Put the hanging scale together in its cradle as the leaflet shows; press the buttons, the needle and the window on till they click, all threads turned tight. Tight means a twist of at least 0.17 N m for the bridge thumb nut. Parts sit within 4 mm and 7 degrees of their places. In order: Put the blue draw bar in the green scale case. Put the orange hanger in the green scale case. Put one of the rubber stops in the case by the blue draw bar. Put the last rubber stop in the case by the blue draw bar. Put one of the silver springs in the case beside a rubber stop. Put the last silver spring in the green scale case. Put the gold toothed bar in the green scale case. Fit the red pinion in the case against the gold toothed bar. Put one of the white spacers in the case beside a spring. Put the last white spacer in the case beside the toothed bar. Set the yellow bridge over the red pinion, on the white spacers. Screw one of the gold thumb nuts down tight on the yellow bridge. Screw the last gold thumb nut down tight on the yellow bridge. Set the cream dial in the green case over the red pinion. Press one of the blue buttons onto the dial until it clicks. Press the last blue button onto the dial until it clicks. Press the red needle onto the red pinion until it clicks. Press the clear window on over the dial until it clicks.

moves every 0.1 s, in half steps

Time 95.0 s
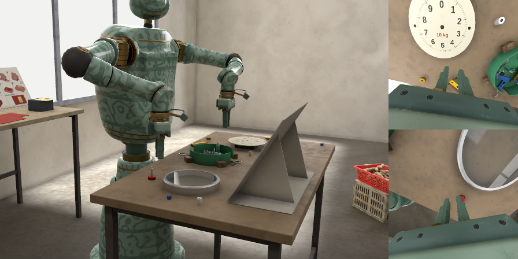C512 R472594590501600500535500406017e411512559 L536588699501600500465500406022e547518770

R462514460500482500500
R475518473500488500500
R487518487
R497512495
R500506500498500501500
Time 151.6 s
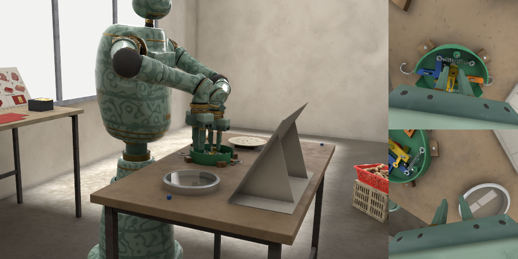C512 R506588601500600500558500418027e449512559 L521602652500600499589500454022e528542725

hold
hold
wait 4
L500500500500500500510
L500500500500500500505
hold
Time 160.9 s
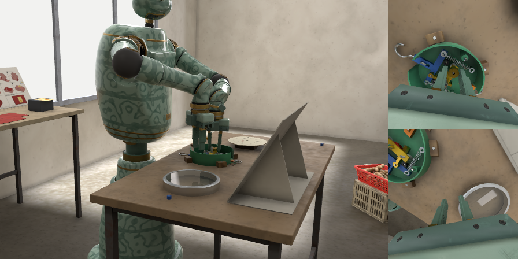C512 R506588601500600500558500418027e449512559 L521603652500600498600500503027e528541726

L499500503500378500500
L498500501501378502500
L500498500501378502500
L500498500500380500500
L498500501500380500500
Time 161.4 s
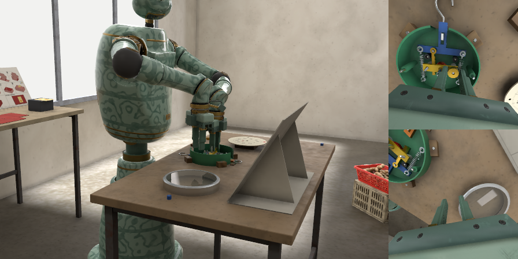C512 R506588601500600500558500418027e449512559 L521603652500600498542502591027e529539725

L498500501501380502500
L500498500501378502500
L500498500500378500500e501496497
L498498501500378500500
L498500501501380502500
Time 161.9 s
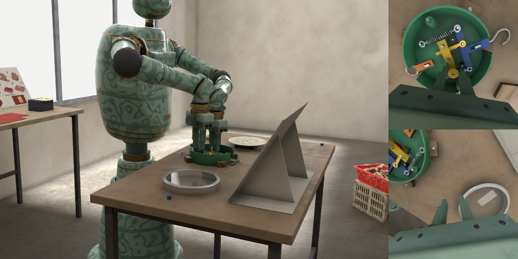C512 R506588601500600500558500418027e449512559 L521603652500600498447502585027e530537725

L500500500501380502500
L500500500501378502500
L500498500500378500500
L500498500500380500500
L498498501501380502500
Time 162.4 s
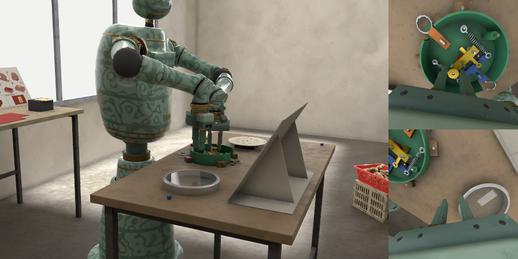C512 R506588601500600500558500418027e449512559 L521603652500600498402500479027e531534724

L498498501501378502500
L500500500500378500500
L500500500500378500500
L500498500500380500500
L498498501501380502500
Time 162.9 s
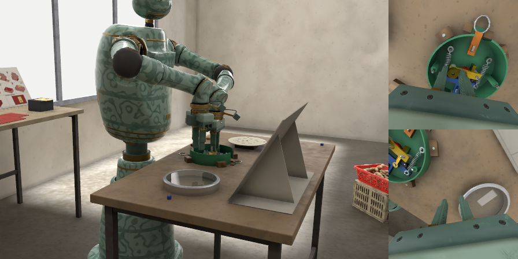C512 R506588601500600500558500418027e449512559 L521603652500600498475499403027e532531723

L498498501501380502500
L501498502500382500500e503492501
L501500502500414500500
L500500500500462500500
hold
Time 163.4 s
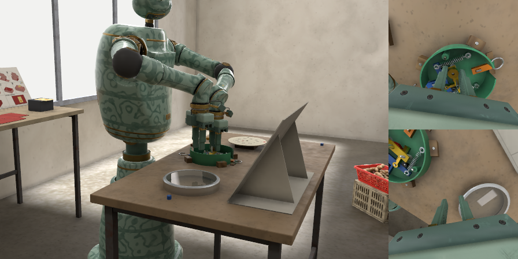C512 R506588601500600500558500418027e449512559 L521603652500600499554499416027e532529723

hold
L498498501500500500491
hold
hold
hold
L500500500498502501492
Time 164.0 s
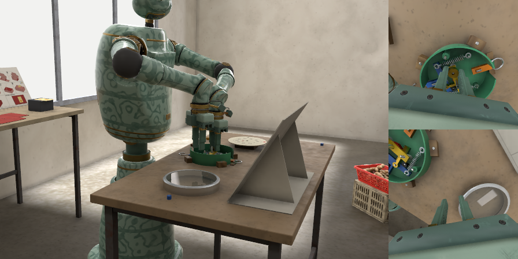C512 R506588601500600500558500418027e449512559 L521603652500600499554499416024e532529722

L500500500498536501500
L500500500499582498500
L500500500499612498500
L498500501499620498500
L498500501499622498500
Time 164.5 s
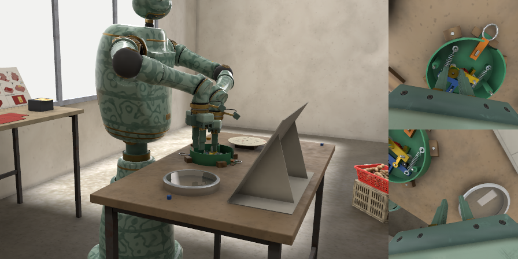C512 R506588601500600500558500418027e449512559 L521603652500600499475499403023e532531723

L498500501500622500500
L498500501500620500500
L498500501500620500500
L498500501500622500500
L498500501500622500500
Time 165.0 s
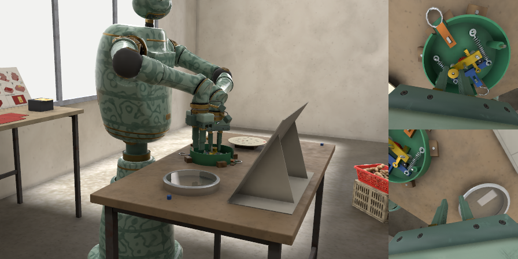C512 R506588601500600500558500418027e449512559 L521603652500600499402499479023e531534724

L498500501500620500500
L498500501500620500500
L498500501499620498500
L498500501497620499500
L498500501500622500500
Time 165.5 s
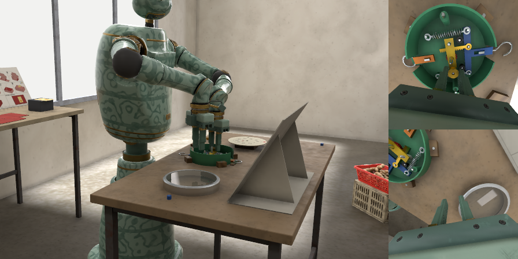C512 R506588601500600500558500418027e449512559 L521603652500600498437501578023e530537725

L498500501500622500500
L498500501500622500500
L498500501499620498500
L498500501499620498500
L498500501500620500500
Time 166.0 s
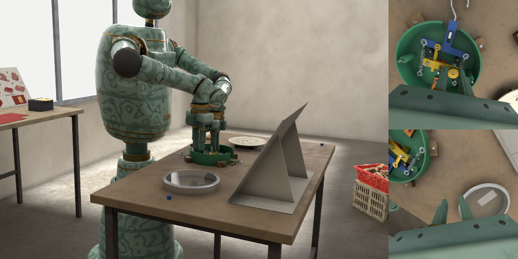C512 R506588601500600500558500418027e449512559 L521603652500600499542501591023e529539725

L498500501500620500500
L500500500498620501504
L500500500498622501500
L500500500497622499500
L499500498497622499500
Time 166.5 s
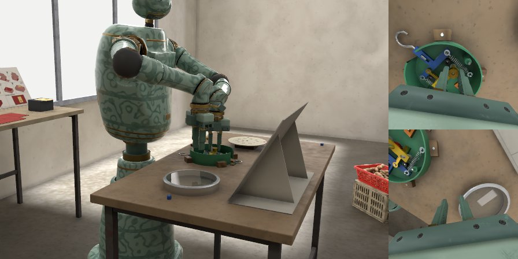C512 R506588601500600500558500418027e449512559 L521603653500600499599501514022e528541726

L499500498499620498500
L497500499500584500500
L497500499500538500500
hold
hold
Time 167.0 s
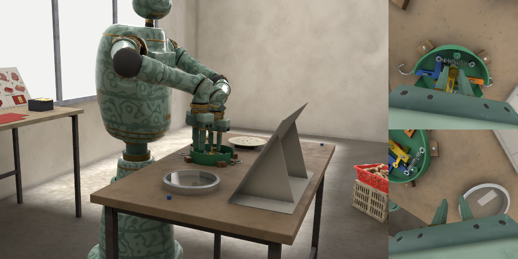C512 R506588601500600500558500418027e449512559 L521603653500600499589500455022e527542726

L497500499500500500510
L497500499500500500505
hold
hold
L501500502500498500500
L500500500500464500500
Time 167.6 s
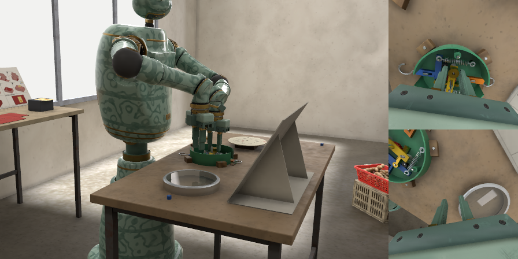C512 R506588601500600500558500418027e449512559 L521603652500600499589500455027e527542726

L500498500500416500500
L500498500500388500500
L498500501500380500500
L498500501500378500500
L500498500500380500500
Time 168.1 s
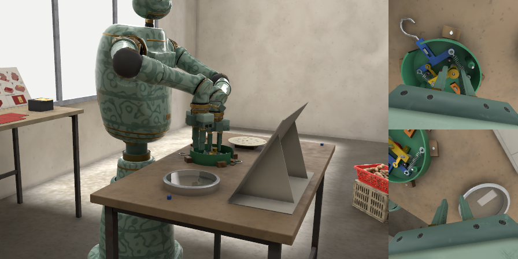C512 R506588601500600500558500418027e449512559 L521603652500600498589501546027e528541725

L500498500501378502500
L501500502501378502500
L499500503500378500500
L498498501500380500500
L500498500500380500500
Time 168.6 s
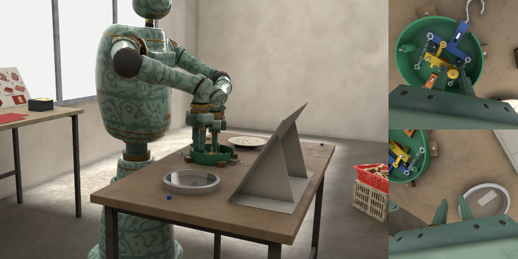C512 R506588601500600500558500418027e449512559 L521603653500600498509502600027e529538725

L500500500500380500500
L498500501501380502500e502498499
L498498501501380502500
L500498500501378502500
L500498500500378500500
